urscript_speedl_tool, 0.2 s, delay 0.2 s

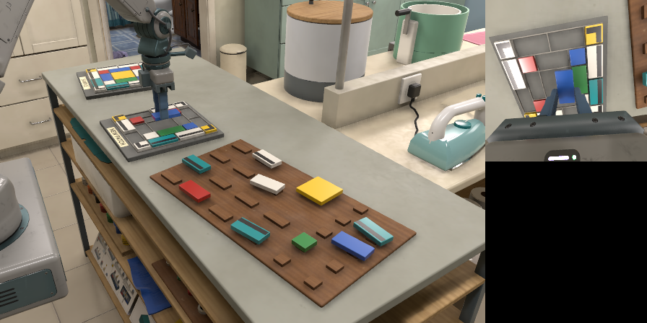R -209 497 1103, 0 100 0, 45 0 -89, 32. Base. Camera 561, 0 51 86, 100 0 0

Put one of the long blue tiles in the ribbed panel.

speedl(in_tool([-0.007, -0.104, 0.036, -0.03, 0.01, -0.10]), a=5)
rq_move(205)
set_base([0.000, 0.000, 0.00])
